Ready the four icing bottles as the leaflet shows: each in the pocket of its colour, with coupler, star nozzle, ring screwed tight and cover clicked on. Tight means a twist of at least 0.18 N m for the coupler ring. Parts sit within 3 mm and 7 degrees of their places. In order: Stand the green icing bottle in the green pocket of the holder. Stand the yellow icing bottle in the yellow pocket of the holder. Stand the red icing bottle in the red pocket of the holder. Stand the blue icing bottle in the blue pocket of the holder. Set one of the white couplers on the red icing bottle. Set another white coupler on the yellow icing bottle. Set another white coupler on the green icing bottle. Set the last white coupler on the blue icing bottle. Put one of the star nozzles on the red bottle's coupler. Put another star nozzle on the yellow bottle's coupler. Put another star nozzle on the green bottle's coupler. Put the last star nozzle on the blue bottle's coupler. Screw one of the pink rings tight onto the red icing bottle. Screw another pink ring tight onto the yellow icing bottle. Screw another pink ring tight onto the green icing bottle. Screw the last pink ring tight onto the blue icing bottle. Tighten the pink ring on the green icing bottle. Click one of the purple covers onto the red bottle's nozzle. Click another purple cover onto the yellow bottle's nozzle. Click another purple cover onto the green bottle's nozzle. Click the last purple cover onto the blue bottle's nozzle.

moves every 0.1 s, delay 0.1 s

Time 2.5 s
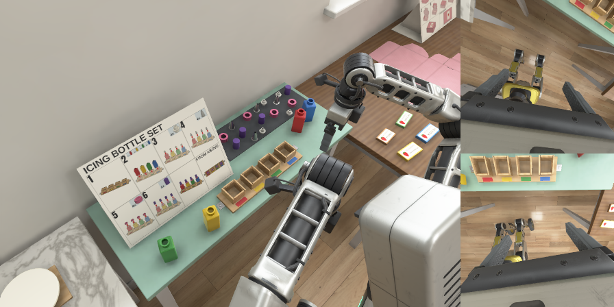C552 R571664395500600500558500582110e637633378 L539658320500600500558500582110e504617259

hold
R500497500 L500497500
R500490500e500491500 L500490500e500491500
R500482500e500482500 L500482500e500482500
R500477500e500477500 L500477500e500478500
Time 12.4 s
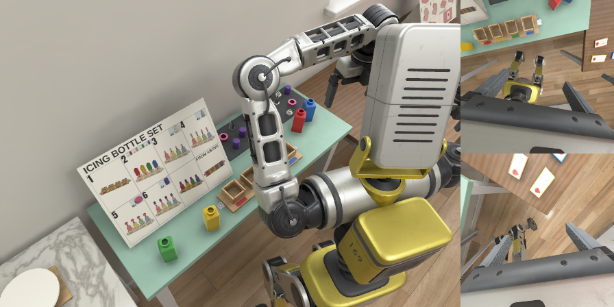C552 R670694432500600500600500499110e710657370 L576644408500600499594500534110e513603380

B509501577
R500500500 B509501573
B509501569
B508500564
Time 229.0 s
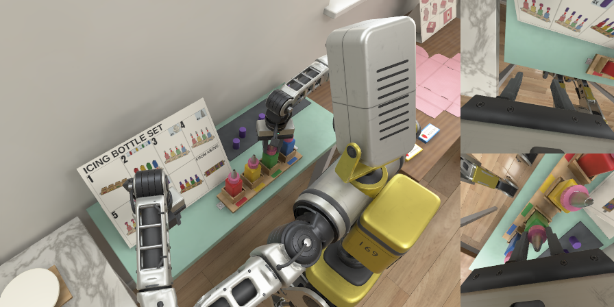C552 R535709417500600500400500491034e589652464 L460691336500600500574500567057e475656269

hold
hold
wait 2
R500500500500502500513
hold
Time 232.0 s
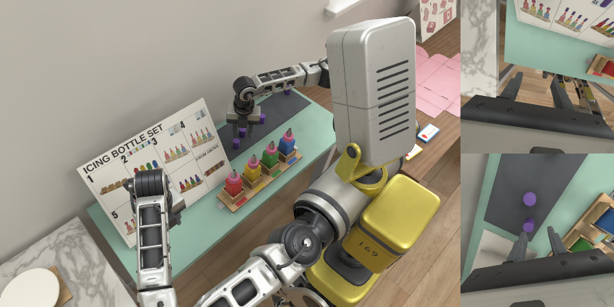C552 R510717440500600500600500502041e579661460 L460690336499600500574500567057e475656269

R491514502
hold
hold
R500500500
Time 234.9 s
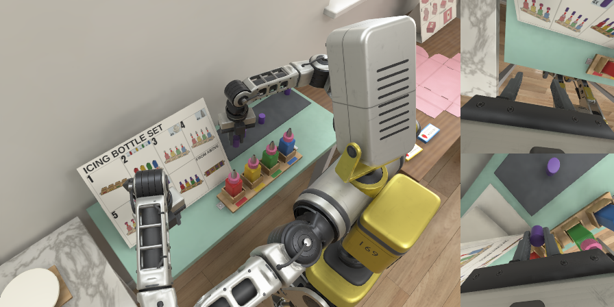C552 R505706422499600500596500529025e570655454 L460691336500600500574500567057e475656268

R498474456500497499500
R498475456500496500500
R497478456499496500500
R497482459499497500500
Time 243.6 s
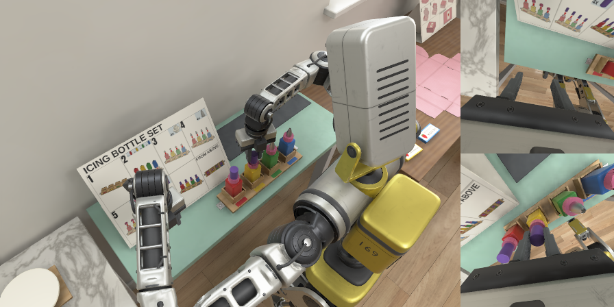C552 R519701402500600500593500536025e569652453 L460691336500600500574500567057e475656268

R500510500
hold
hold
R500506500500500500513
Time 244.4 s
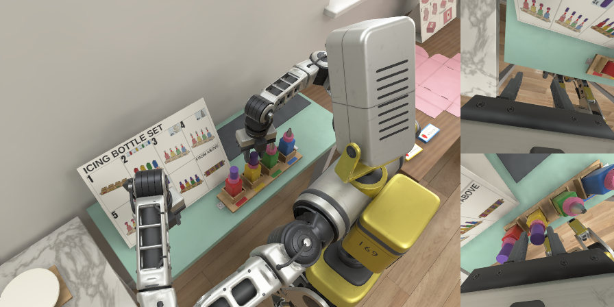C552 R519700402500600500593500536038e569652454 L460691336500600500574500567057e475656268

R504466519
R506481534
R508500546
R510515551
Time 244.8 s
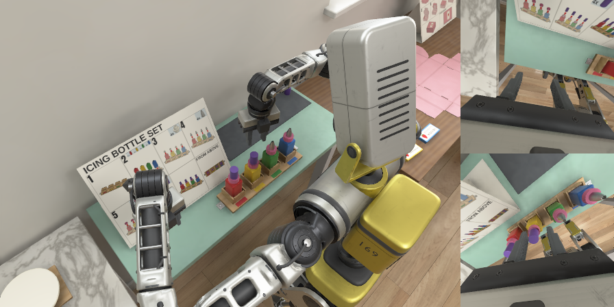C552 R521690413499600501593500536038e575647456 L460690336500600500574500567057e475656269

R510522550
R509525548
R509525549500500500503
R509525549
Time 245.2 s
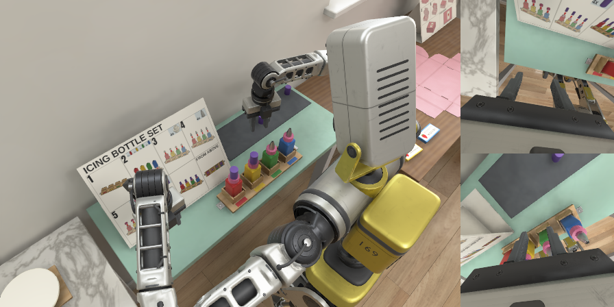C552 R525699435500600500593500536039e589653463 L460690336500600500574500567057e475656268

R509525549
R509525548
R509525548
R509526547
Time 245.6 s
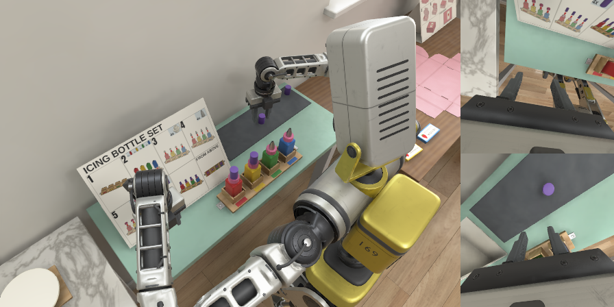C552 R528710456500600500593500536041e599659466 L460691336500600500574500567057e475656268

R508526543e509508501
R506524532e505506500
R503520520e501505500 Le500500501
R501511509
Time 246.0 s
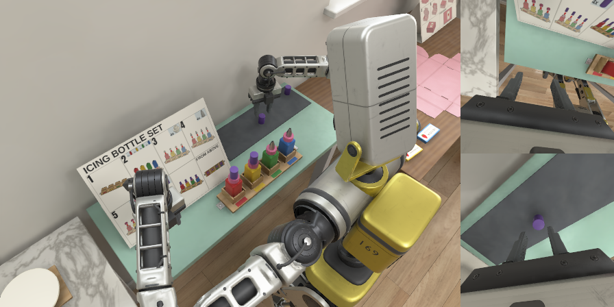C552 R531721473500600500593500536041e603663467 L460690336500600500574500567057e475655268

hold
hold
R500500499
hold
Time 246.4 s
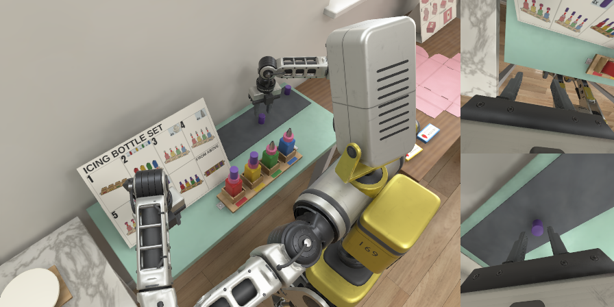C552 R531722474499600500593500536041e603664467 L460690336499600500574500567057e475656269

hold
R500507500
R500513500
R500516500
R500515500
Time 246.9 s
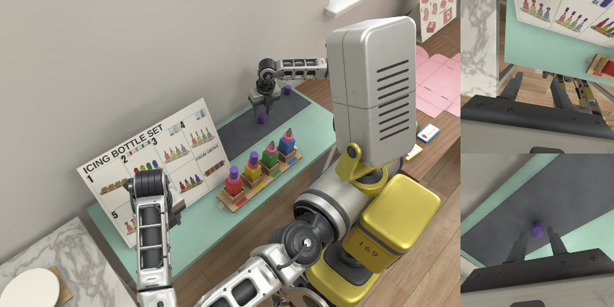C552 R531725474500600500593500536041e603665467 L460691336500600500574500567057e475656269

R500512500
R500509500
R500505500
hold
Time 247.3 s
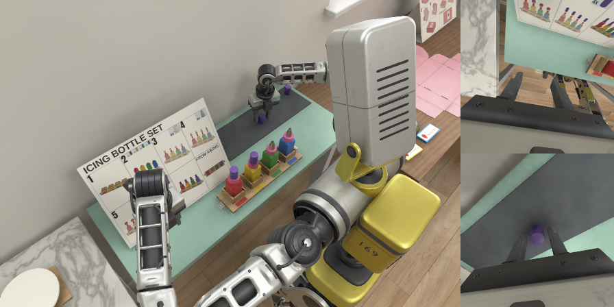C552 R531731474500600500593500536041e603667466 L460691336500600500574500567057e475656269

hold
R500500500500500499460
hold
R500500500500500500500
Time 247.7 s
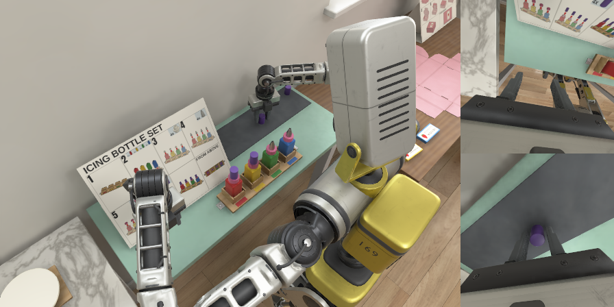C552 R531731474500600500593500536025e603668466 L460691336500600500574500567057e475656269

hold
R500498500
R500491499
R500483496
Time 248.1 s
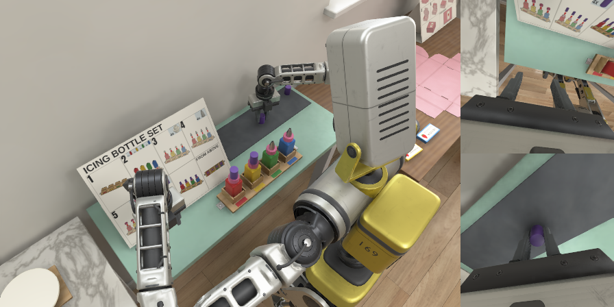C552 R531731474500600500593500536025e603668466 L460691336500600500574500567057e475656269

R501476485
R501471473
R502469464
R502470460
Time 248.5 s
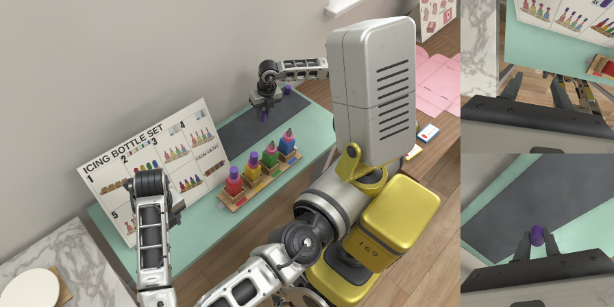C552 R532719466500600501593500536025e604664467 L460691336500600500574500567057e475656269

R502471458
R502471457
R502471457
R502470457
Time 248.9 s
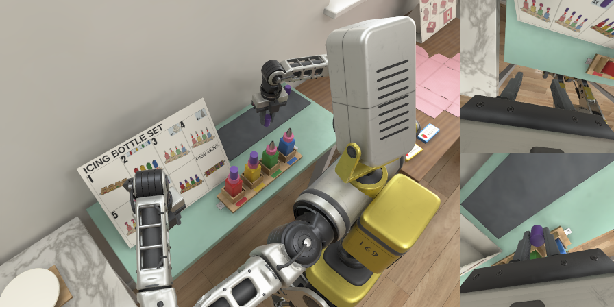C552 R533707447500600501593500536025e603659467 L460691336500600500574500567057e475656269

R502471457
R502472457
R502475457e480483494
R501479459e479484493
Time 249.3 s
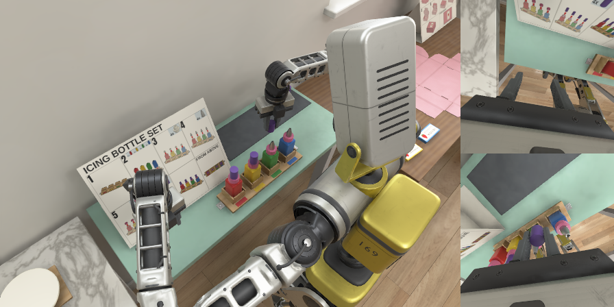C552 R534694429500600501593500536025e596653465 L460691336500600500574500567057e475656269

R501492469e483492494
R501504480e490499497
R501506491
R500502497
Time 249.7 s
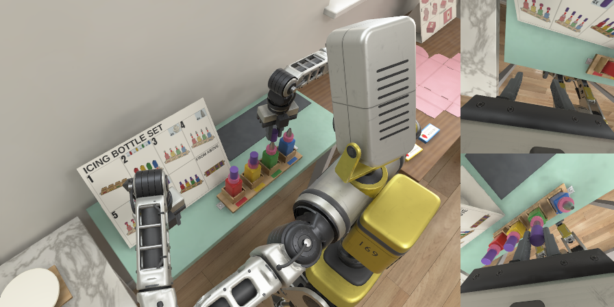C552 R535692417500600500593500536025e589649463 L460690336500600500574500567057e475656268

hold
hold
R500508500
R500516500
R500519501
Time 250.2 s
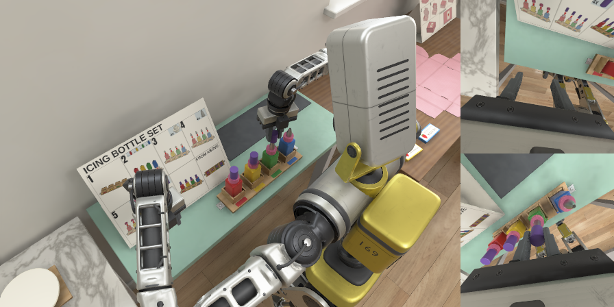C552 R535693416500600500593500536025e589649463 L460691336500600500574500567057e475655268

R500518501
R500515500
R500512499
R500510500
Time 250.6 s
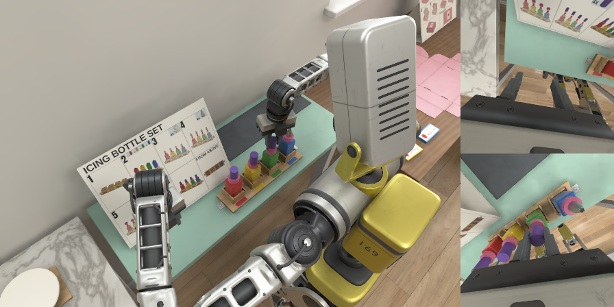C552 R535701417500600500593500536025e589653464 L460691336500600500574500567057e475655268

R500509500
hold
hold
R500505500500500499513
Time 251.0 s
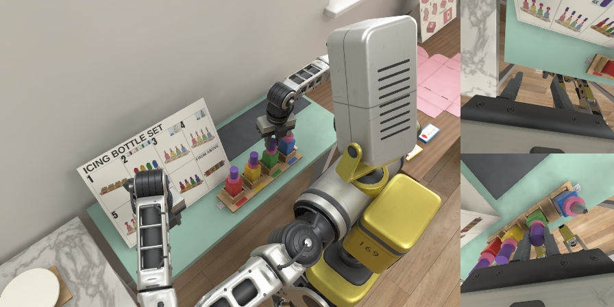C552 R535702417500600500593500536025e589654464 L460690336499600500574500567057e475655268

R500501500
R500492500
R500480501
R502469506
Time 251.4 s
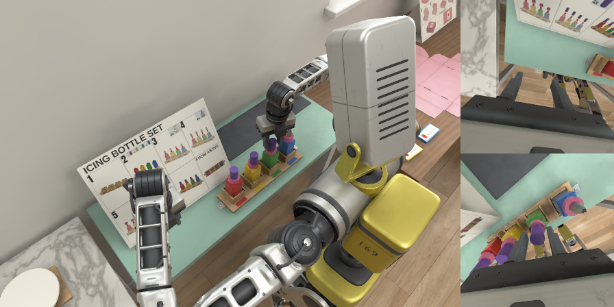C552 R535700417500600500593499536038e589654464 L460691336500600500574500567057e475656268

R504464515
R508474530
R512490543
R514505549
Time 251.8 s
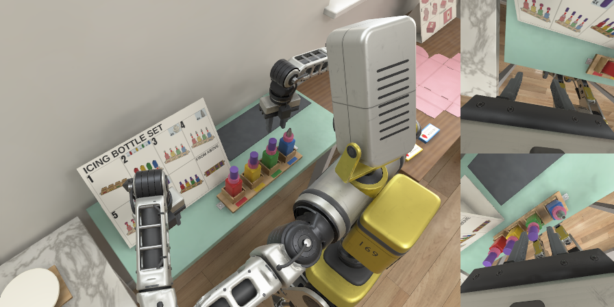C552 R537688426500600500593500536038e594649464 L460691336500600500574500567057e475655268

R514513549500500500500e537510506
R514517549e535510504
R514517549e531511502
R514518549e525509500
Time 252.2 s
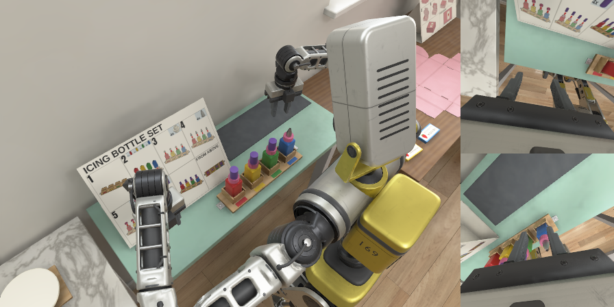C552 R543694448500600500593500536038e609653467 L460690336500600500574500567057e475655268

R513518548
R513517548
R514517548500500500503
R514517549
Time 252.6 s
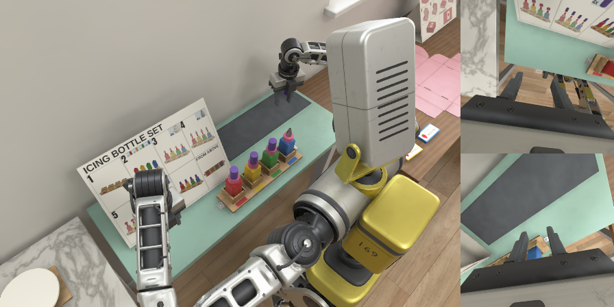C552 R549701469500600500593500536038e619657467 L460690336500600500574500567057e475656269

R514518549
R513518548
R513517548
R513517548
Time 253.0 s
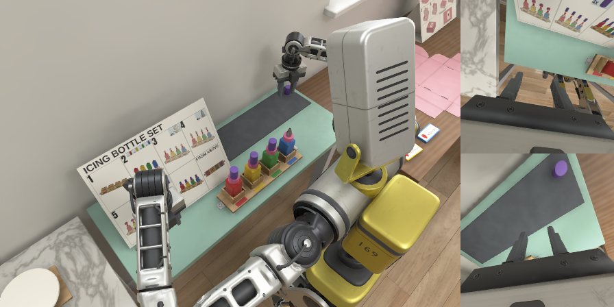C552 R555709490500600499593500536041e623660467 L460690336499600500574500567057e475656269

R513518548
R512519546
R511519542
R508519532
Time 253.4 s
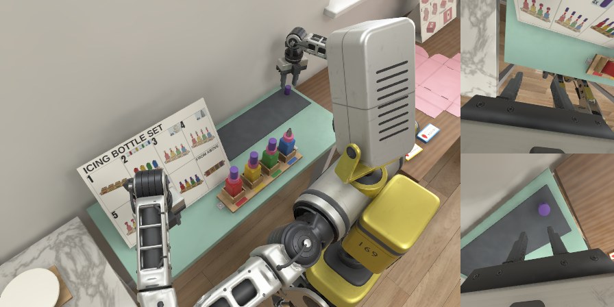C552 R560717510500600499593500536041e619662467 L460691336499600500574500567057e475656269

R504516520
R501510509
hold
hold
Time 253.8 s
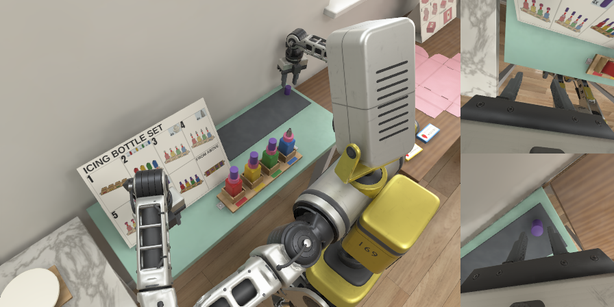C552 R562723518500600499593500536041e614665467 L460691336500600500574500567057e475656269

hold
R500506500
R500512500
R500516500
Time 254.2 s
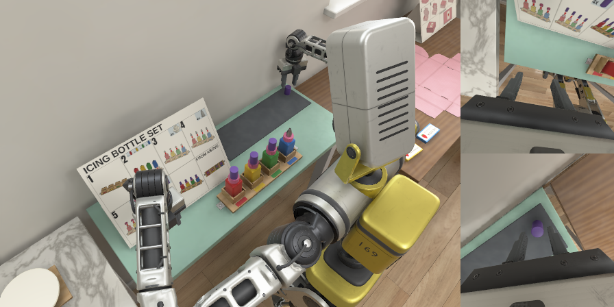C552 R562724518500600500593500536041e614665467 L460691336500600500574500567057e475656269

R500515500
R500512500
R500509500
R499505500
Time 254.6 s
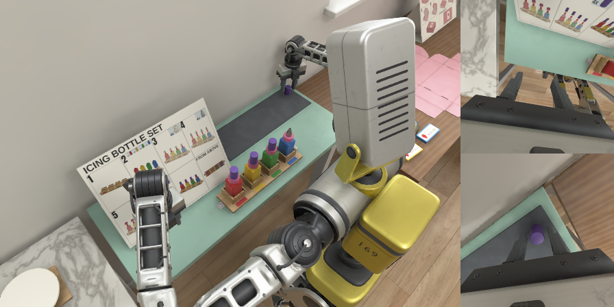C552 R562730518500600500593500536041e613668467 L460691336500600500574500567057e475656269

hold
R500500499
R500500499500500500460
hold
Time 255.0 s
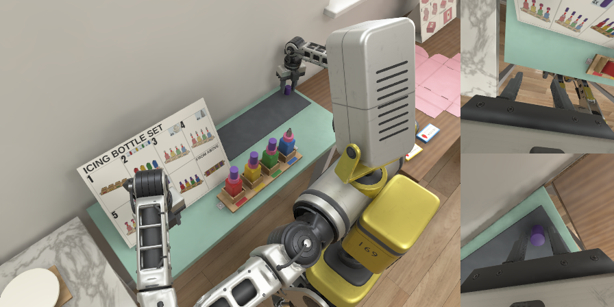C552 R562731518500600500593500536041e613668467 L460691336500600500574500567057e475656269

hold
hold
R500499500
R500491499
R499483495
